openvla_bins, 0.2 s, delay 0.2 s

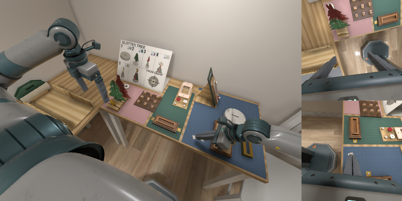R 254 190 640, -43 32 84, 57 -63 53, 1. L -257 -31 562, 0 65 76, 86 39 -33, 128. Base. Camera 670, 0 -65 -76

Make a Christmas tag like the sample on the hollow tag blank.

144 125 127 128 155 159 0 128 128 128 128 128 128 255 128 128 128
